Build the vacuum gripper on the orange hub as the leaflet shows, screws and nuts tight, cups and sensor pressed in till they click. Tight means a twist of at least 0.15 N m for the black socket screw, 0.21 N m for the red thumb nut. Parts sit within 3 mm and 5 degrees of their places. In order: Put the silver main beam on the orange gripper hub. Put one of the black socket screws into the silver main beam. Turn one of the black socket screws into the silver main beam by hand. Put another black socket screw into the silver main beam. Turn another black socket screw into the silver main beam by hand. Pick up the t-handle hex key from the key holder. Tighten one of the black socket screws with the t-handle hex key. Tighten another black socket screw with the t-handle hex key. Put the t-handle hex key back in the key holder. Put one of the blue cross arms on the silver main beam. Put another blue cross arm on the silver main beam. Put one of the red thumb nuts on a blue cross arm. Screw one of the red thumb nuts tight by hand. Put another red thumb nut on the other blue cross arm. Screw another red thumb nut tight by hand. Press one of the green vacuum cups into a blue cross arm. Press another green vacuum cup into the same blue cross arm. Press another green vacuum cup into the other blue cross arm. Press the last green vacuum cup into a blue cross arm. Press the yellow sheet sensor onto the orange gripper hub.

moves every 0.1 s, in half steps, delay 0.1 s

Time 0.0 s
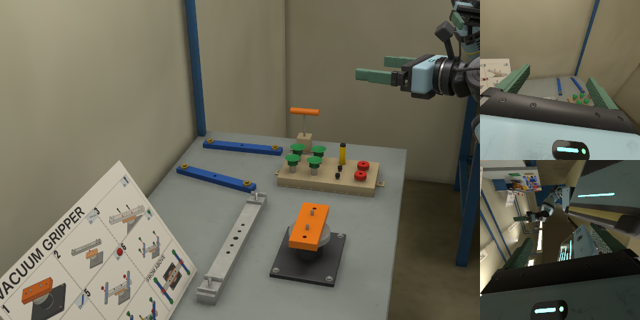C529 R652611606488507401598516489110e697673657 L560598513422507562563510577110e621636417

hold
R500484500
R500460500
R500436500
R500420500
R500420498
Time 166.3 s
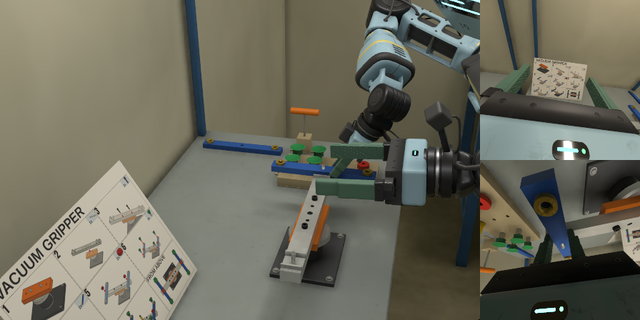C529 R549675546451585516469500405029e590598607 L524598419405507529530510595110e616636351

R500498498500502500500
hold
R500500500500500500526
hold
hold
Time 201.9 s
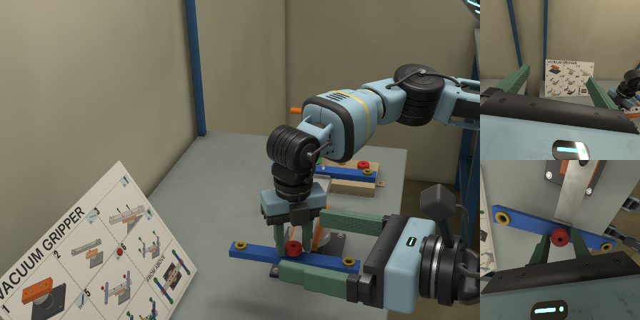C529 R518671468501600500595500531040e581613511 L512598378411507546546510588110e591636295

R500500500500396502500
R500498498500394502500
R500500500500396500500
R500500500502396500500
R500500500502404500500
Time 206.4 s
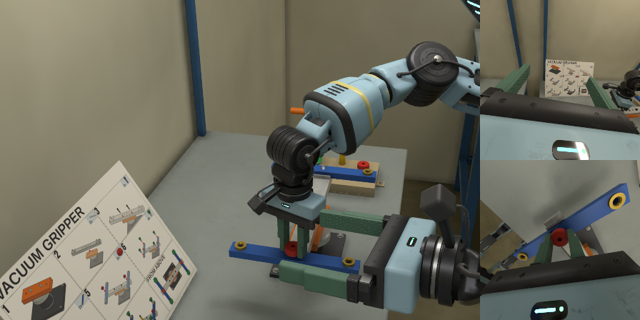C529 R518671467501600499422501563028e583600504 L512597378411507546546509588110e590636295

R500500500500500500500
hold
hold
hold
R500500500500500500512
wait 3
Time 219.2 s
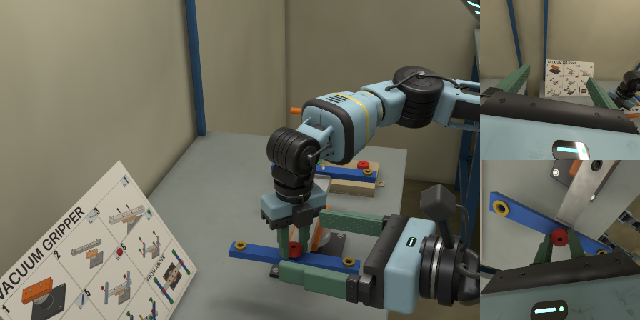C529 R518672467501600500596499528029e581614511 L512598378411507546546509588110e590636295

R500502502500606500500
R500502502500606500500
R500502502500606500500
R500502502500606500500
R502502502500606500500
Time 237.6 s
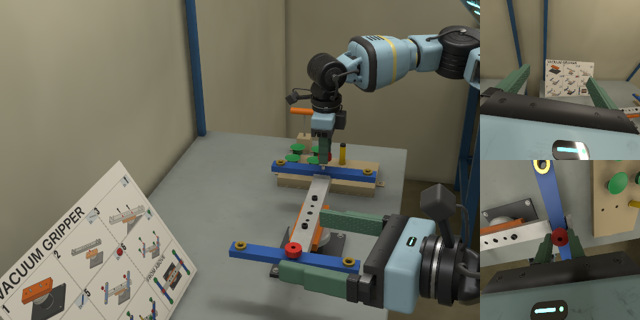C529 R544667548501600500532499595029e619610562 L512598378411507546546510588110e590636295

hold
R500502500
R498506502
R496510502500500502500
R496512502
R498510500
R498508500
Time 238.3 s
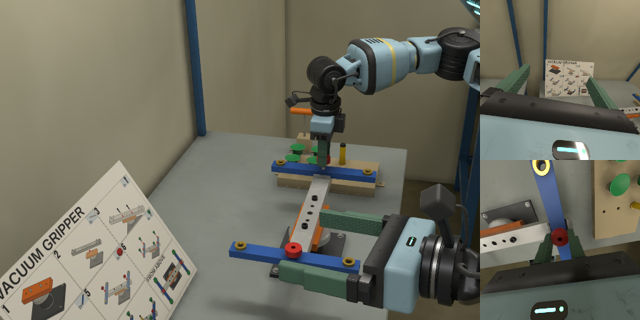C529 R544670549501600500532500595029e619611562 L512598378411507546546510588110e590636295

R500508500
R500510500
R500510500
R500500500
hold
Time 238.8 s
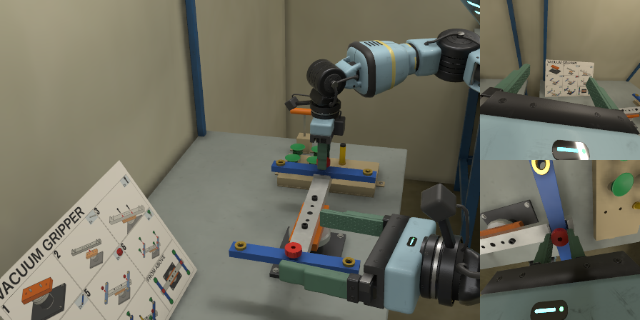C529 R544671548500600500532500595029e619612562 L513597378411507546546510588110e590636295

hold
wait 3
R500500502502546500500
R500500502502592500500
R500500502502608500500
R500500502502610500500e500490496
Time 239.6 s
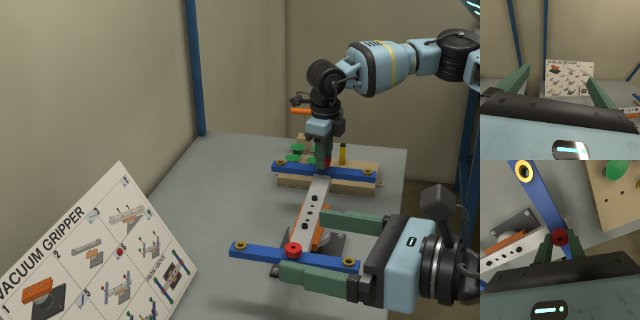C529 R544671548501600500561500579029e619611562 L512598378411507546546509588110e590636295

R500500502500610500500
R500500502500610500500
R500500502500610500500e496490496
R500500502500610500500
R500500502500612500500
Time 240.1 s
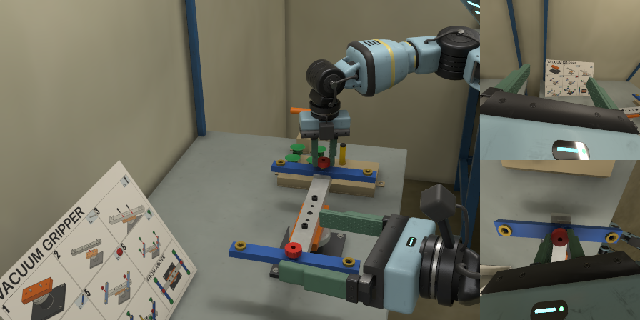C529 R543671548501600500599499488029e618609561 L512598378411507546546510588110e590636295

R500500502500612500500e502492498
R500500502500610500500
R500500502500610500500e498488496
R500500502500610500500
R500500502500610502500
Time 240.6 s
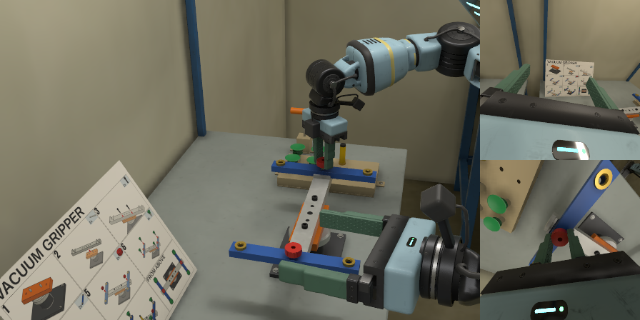C529 R543671548501600500540499408029e618607560 L512597378411507546546510588110e590636295

R500500502500610502500e502488498
R500500502500610500500
R500500502500612500500
R500500502500612502500e502484496
R500500502500610502500
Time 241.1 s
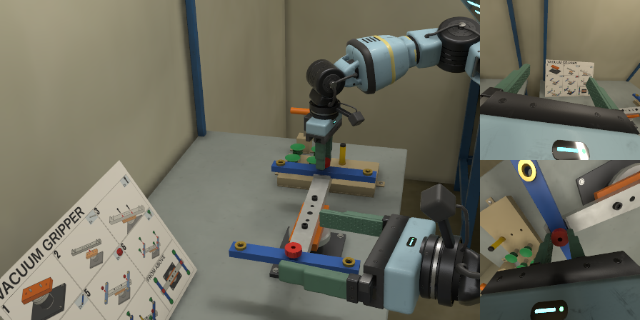C529 R543671548501600499441500419029e618605560 L512598378411507546546510588110e590636295

R500500502500610500500
R500500502500610500500
R500500502500610502500
R500500502500610502500e500484494
R500500502500610502500
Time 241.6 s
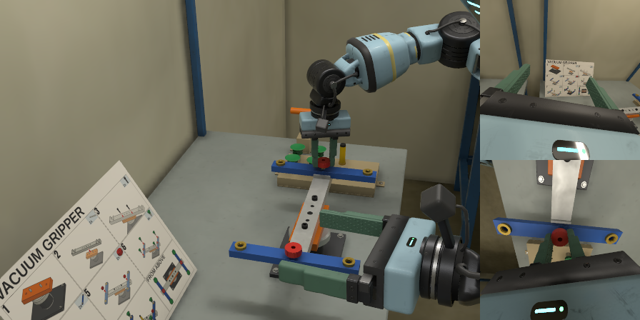C529 R543671548500600500400500509029e618601558 L512598378411507546546509588110e590636295

R500502504500610502500
R502502504500604502500
R502500504502566500500
Re502490496
hold
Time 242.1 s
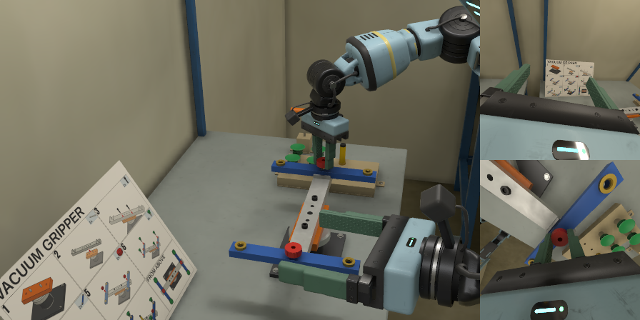C529 R543671548501600500445500583029e617598557 L512598377411507546546509588110e590636295

R502500504502500500500
R502500504500500500512
hold
hold
hold
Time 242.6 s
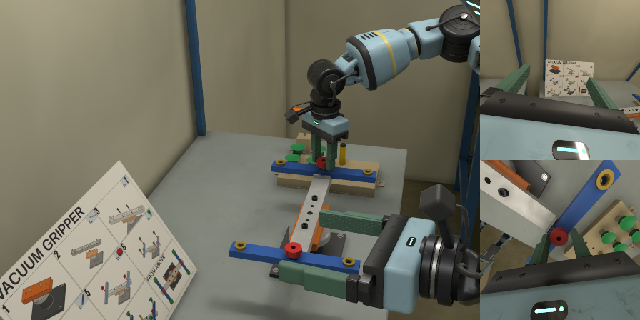C529 R544671549500600500447500585041e618597557 L512598378411507546546510588110e590636295

hold
R500502498
R500502498500492500500e504510506
R500500498500454500500e505522512
R500500500500412500500
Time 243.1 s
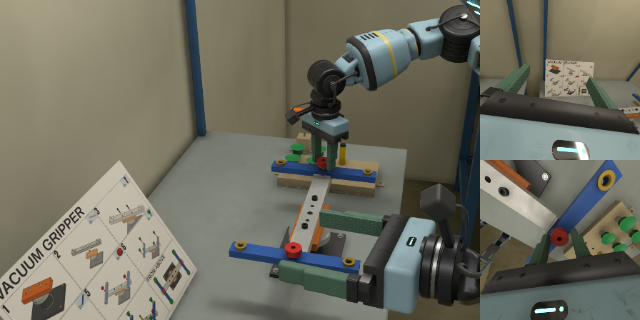C529 R544671548500600500444500583041e618598557 L512598378411507546546510588110e590636295

R500500500500394500500
R500500500500390500500
R500500500500390500500e500510504
R500500500500390500500
R498500500500388500500
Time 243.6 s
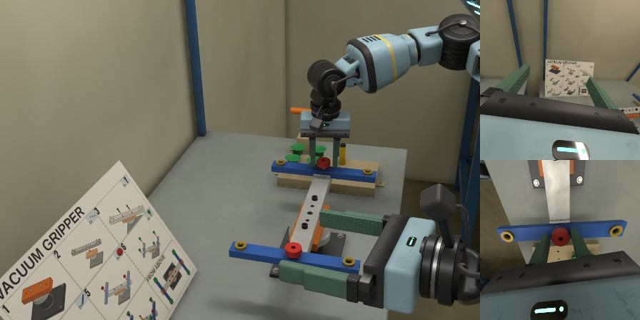C529 R544671548500600500401501515041e618603559 L512598378411507546546510588110e590636295

R500502500502388500500
R500500500502390500500e500506502
R500500498500390500500
R500498500500390500500
R500500500500390500500
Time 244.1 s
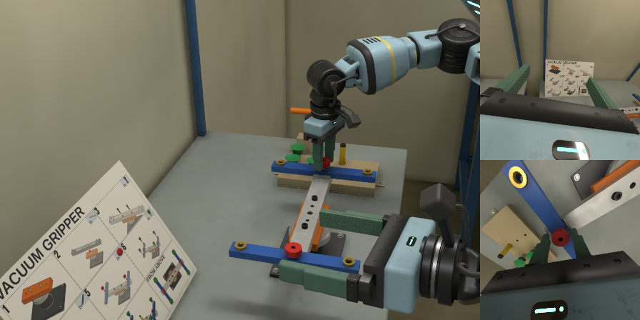C529 R544671548501600500446500416041e618606560 L512597378411507546546510588110e590636295

R500500500500390500500e498508502
R500500500500390500500
R500500500500390500500
R500502500500388500500e500508502
R500500500500388500500
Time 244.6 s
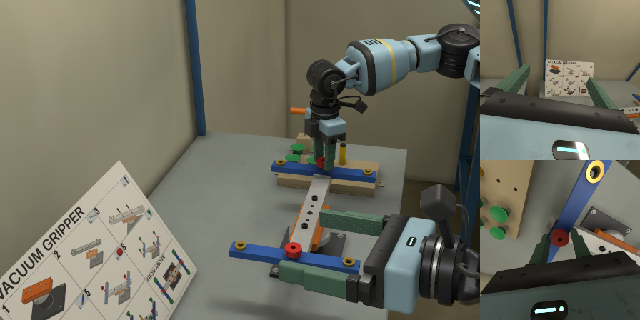C529 R544671548501600500545500411041e619609561 L512598378411507546546510588110e590636295

R500500500500390500500
R500500500502390500500e500502500
R500500500502390500500
R500498498500390500500
R500502500500390498500
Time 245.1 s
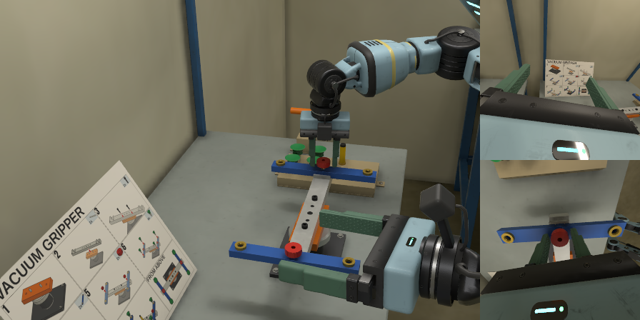C529 R544671548500600501600500494041e619610562 L512598378411507546546510588110e590636295

R500500502500390500500
R498500500500390500500e500500502
R500500500502390500500
R500498498502396500500
R500502500500434498500
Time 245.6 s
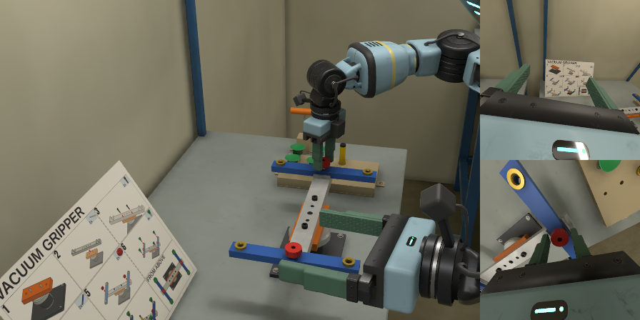C529 R543671548500600500556500583041e619612562 L512598378411507546546510588110e590636295

hold
R500500500
R500500500500500500460
R500500500
hold
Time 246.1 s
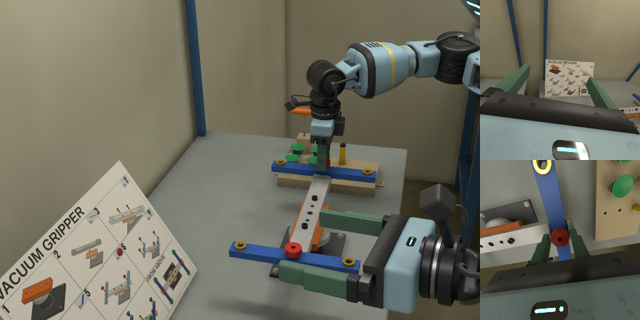C529 R544671548501600500530500595031e619613562 L512598378411507546546510588110e590636295

hold
R500500500500508500500
R500500500500544500500
R500500500500582502500e502492500
R502500500500600502500
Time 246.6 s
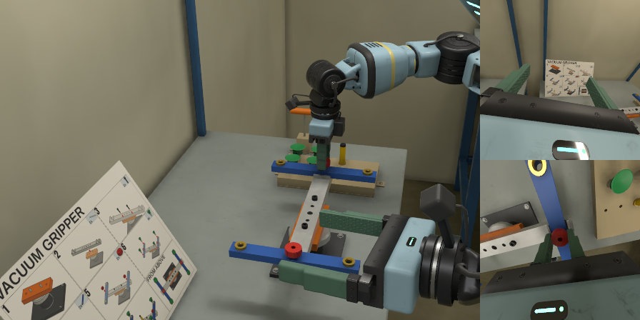C529 R543671548501600500543499590029e619613562 L512598378411507546546510588110e590636295

R502500500500604500500
R500500500500604500500
R500500500500604502500e500492500
R500500500500606502500
R502500500500604502500
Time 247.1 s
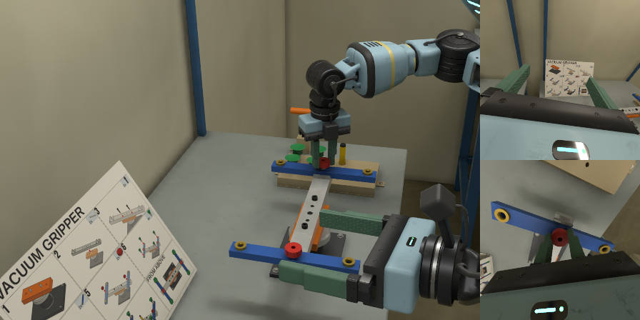C529 R544671548501600500599499517029e618611562 L512598378411507546546510588110e591636295

R502500500500604502500e502490500 Le500498500
R500500500500604502500
R500500500500604502500
R500500500500604502500
R500500500500604502500e502488498
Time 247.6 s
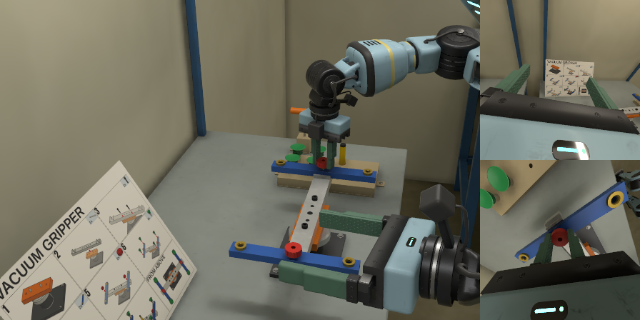C529 R544671548501600500569499427029e618609561 L512598378411507546546509588110e591636295

R500502500500604502500
R500502500500604502500
R500502500500604502500
R500502500500604502500e500490498
R500502500500604502500
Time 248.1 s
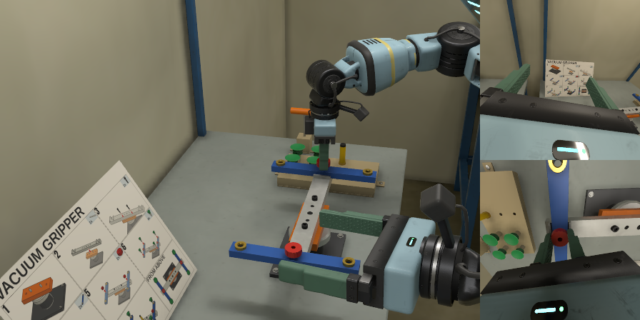C529 R543671548501600500478500402029e618607561 L512598378411507546546510588110e591636295

R500502502500604502500
R502502502500604502500e502488498
R502502502500604502500
R502502502500606502500
R502502502500606502500
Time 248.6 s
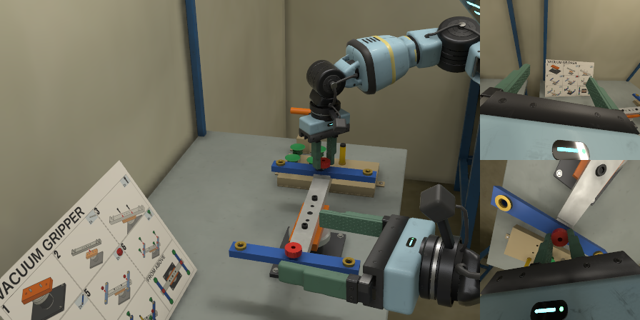C529 R543671548501600500407500464029e618604560 L512598378411507546546509588110e591636295

R502502502500604502500e500486496
R502502502500604502500
R502502502500604500500
R502502502500604500500
R502502502500598500500
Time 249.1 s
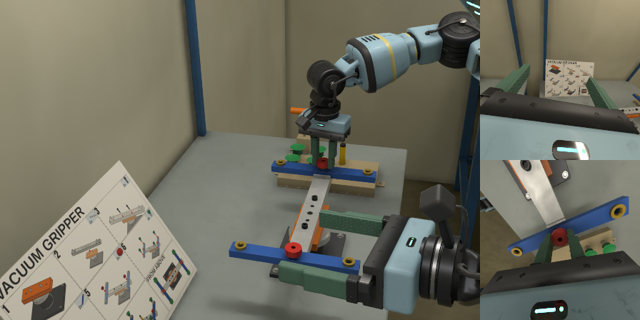C529 R543671548500600500418500557029e618601559 L512598378411507546546509588110e591636295

R502502502500562500500
hold
hold
hold
R502502502500500500512
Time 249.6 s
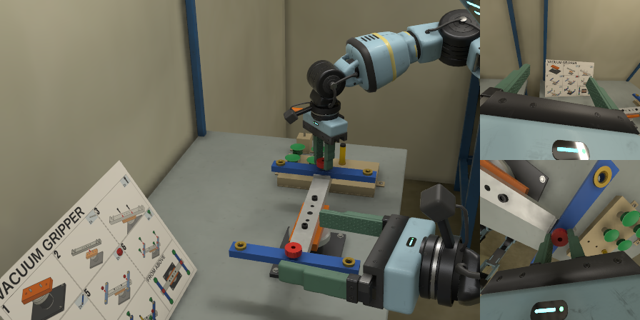C529 R543671548500600500453500588029e618600558 L512598378411507546546509588110e591636295

hold
hold
hold
R500498500500476500500
R500498500500434500500e502502502
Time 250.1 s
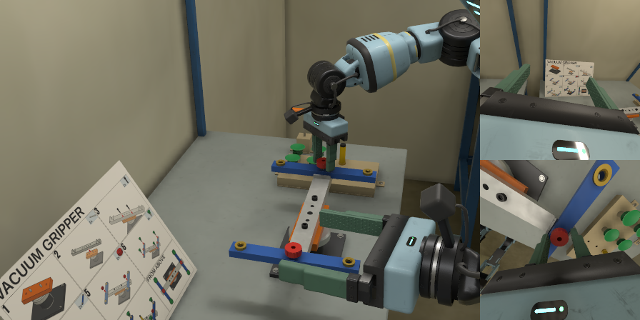C529 R544672548500600500451500587041e618600558 L512598378411507546546510588110e591636295

R500500500502406500500
R498500500502396500500
R500502500500394500500
R500500500500396500500
R500500500500396500500e500506502
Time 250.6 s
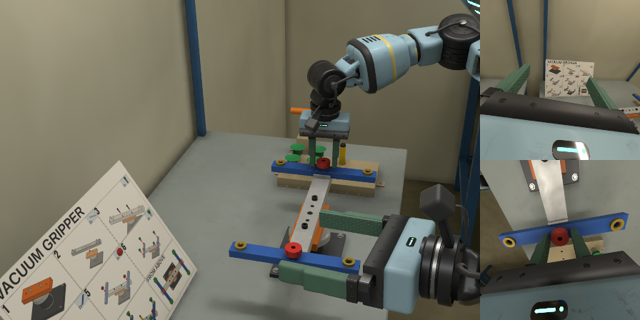C529 R544672549500600500401500517041e618603559 L512598378411507546546510588110e591636295

R500500500500396500500
R500500500500396500500
R500500500500396500500
R500500500502396500500
R500500498502396500500e500506502
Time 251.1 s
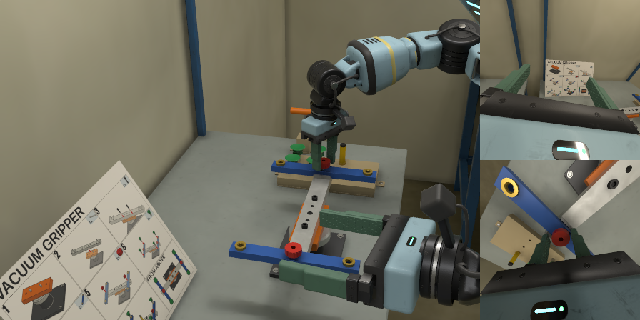C529 R544672549500600499431500428041e619606560 L512598378411507546546510588110e591636295

R500500498500396500500
R498500500500394500500
R500502502500394500500e502506502
R500500500500396500500
R500500500500396500500
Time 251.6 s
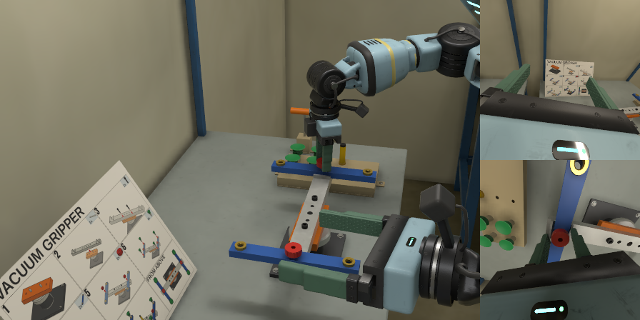C529 R544672549500600500523500403041e619608561 L512598378411507546546510588110e591636295

R500500500500396500500
R500500500500396500500e502506502
R500500500502396500500
R500500500502396500500
R500502500500396500500
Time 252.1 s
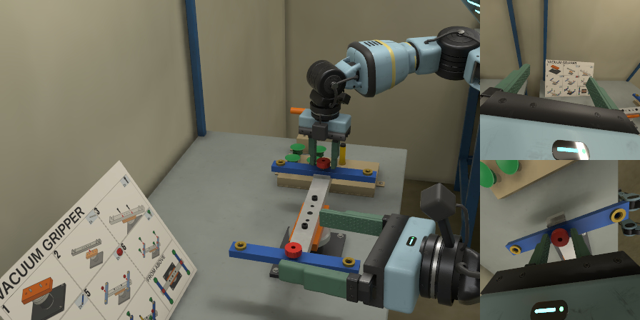C529 R544672548500600500594500465041e619610562 L512598378411507546546510588110e591636295

R500500500500396500500e500504502
R500500500500396500500
R498498498502394500500
R500500500502396500500e500500502
R500500500500396500500
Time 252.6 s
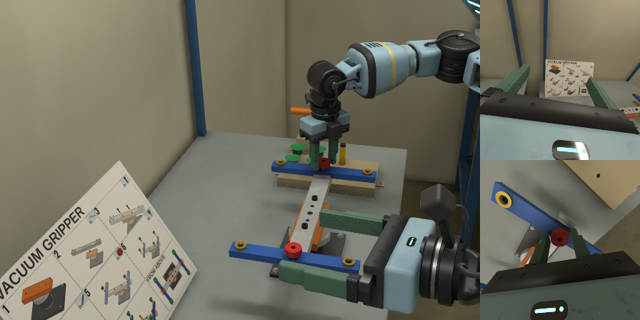C529 R544672548500600500581500559041e619612562 L512598378411507546546510588110e591636295

R500500500500396500500
R500500500500420498500
R500500500502460500500
hold
R500500500500500500500
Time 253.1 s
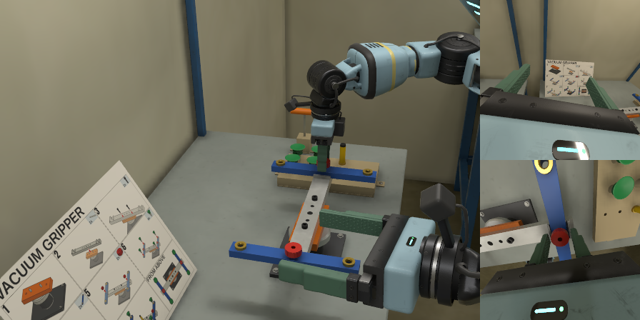C529 R544672548500600501527500596041e619613562 L512598378411507546546510588110e591636295

R500500500500502498460
hold
R500502500500500500500
hold
R500500500500524500500
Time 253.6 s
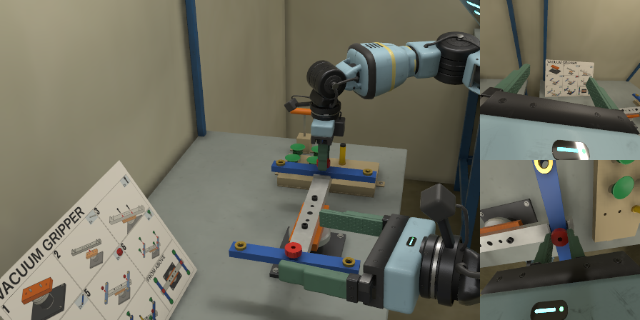C529 R544672548500600500528499596029e619613562 L512598378411507546546510588110e591636295

R500500500500564500500
R500500500498594500500e500488500
R500500500498604502500
R500502500500604502500
R500502500498604502500
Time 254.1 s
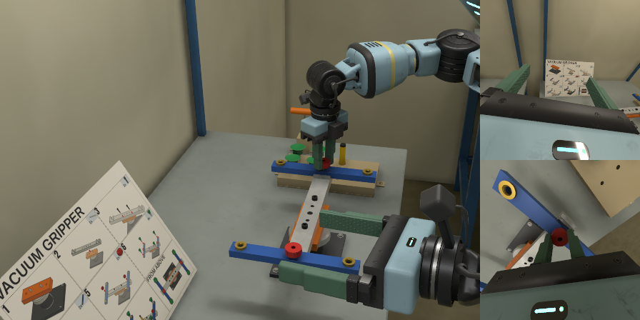C529 R544672548501600501584499554029e619612562 L512598378411507546546509588110e591636295

R500502500498604502500
R500502500500604502500e502494498
R500502500500604502500
R500502500500604502500
R502502502500604502500e502490498
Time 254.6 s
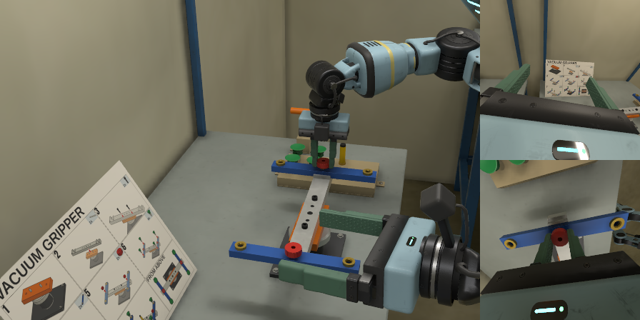C529 R543672548501600500595499470029e618611561 L512597378411507546546510588110e591636295

R502502502500604502500
R502502500500604502500
R502502500500604502500
R502502500500604502500e500488498
R502502500500604502500
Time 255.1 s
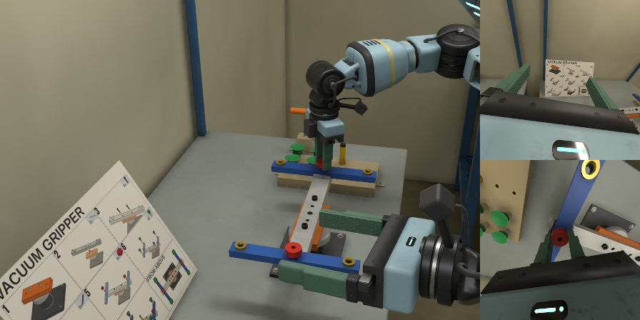C529 R543672548501600500519499402029e618609561 L512598378411507546546510588110e590636295

R502502500500604502500
R502502500500604502500
R502502500500604502500
R502502500500604502500e502488498
R502502500500604502500
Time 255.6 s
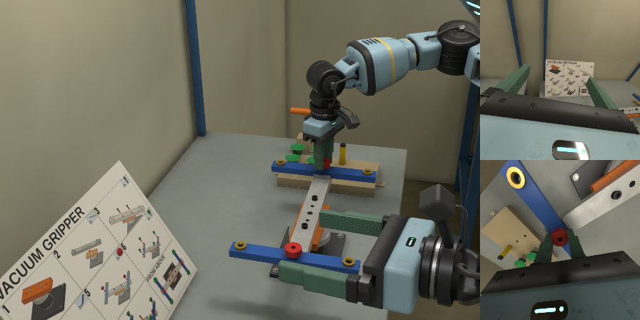C529 R543672548501600500429500429029e618607560 L512598378411507546546509588110e591636295

R502502500500604502500
R502502500500604502500
R502502500500604502500e502484496
R502502500500604502500
R502502500500604502500
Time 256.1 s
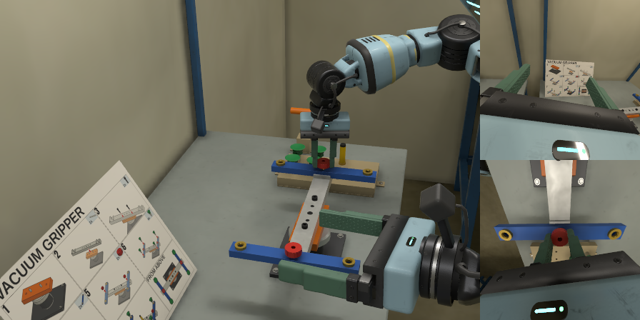C529 R543672548501600500402501520029e618603559 L512597378411507546546510588110e591636295

R502502502500604502500
R502502502500604502500
R502502502500582502500
R502502502500540502500
hold
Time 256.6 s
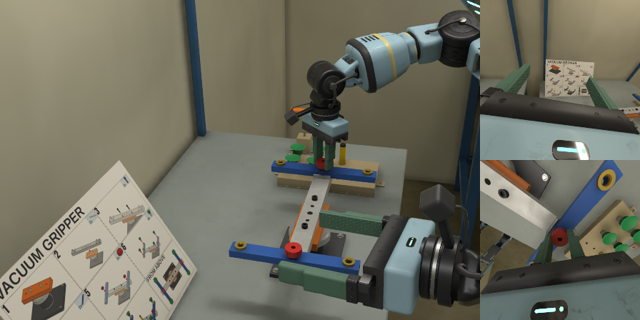C529 R543672548500600500450500587029e618601558 L512598378411507546546509588110e591636295

hold
R500500500500500500500
hold
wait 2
R500500500500500500512
hold
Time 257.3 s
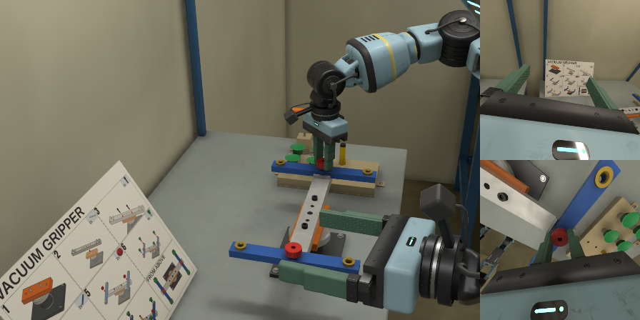C529 R543672548500600500451500587029e618601558 L512598378411507546546510588110e591636295

hold
hold
R500500500500496500500
R500500502500462500500
R502502502500422500500
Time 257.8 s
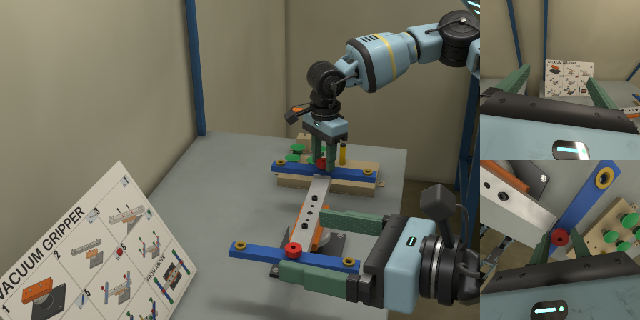C529 R543672548500600500451500587041e618601558 L512598378411507546546510588110e591636295

R500502500500402502500
R500500498500396502500
R500500500502396500500e502504502
R500500500502396500500
R500500500500396500500
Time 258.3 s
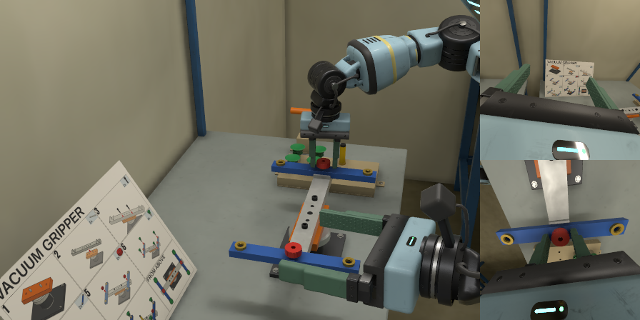C529 R544672548500600500400500509041e619604560 L512597378411507546546510588110e591636295

R500500500500396500500
R500500500500396500500
R500500500500396500500
R500500500502396500500e498502500
R500500500502396500500
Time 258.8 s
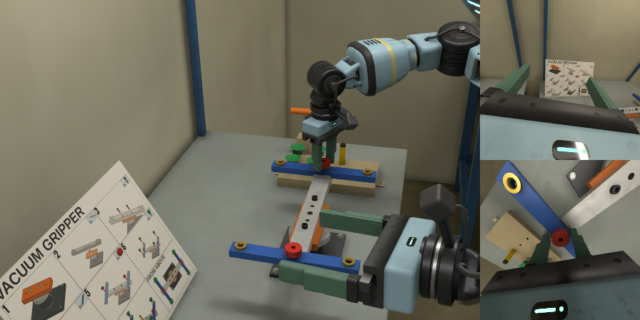C529 R544672548500600499430500429041e619607561 L512598378411507546546510588110e591636295

R500500498500396500500
R500502500500396500500
R498500500500396500500
R500500500500396500500e498504500
R500500500500396500500
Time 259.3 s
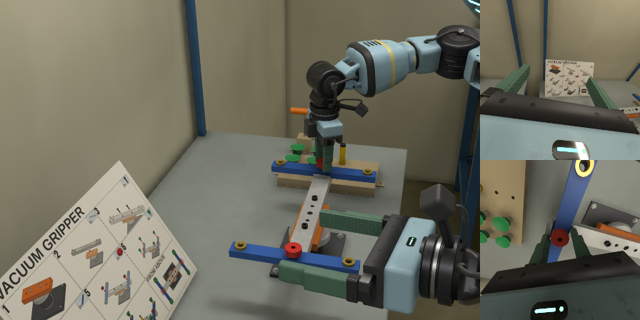C529 R544672548501600499529499404041e619609561 L512598378411507546546510588110e591636295

R500498500500396500500
R500500500500396500500
R500502500500396500500
R500500500500396500500e500502502
R500500500500396500500
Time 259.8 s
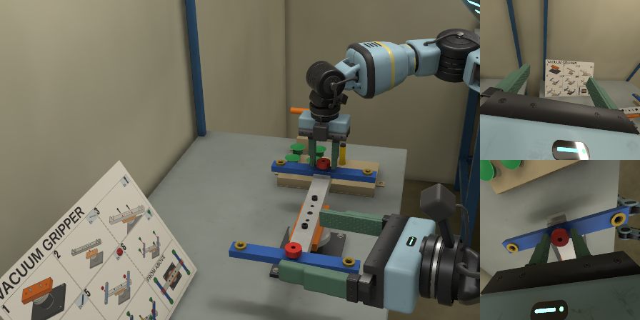C529 R544672548501600500596499471041e619612562 L512598378411507546546510588110e591636295

R500498500500396500500
R500502500500396500500
R500500500502396500500e504502502
R500500500502396500500
R500500500500396500500
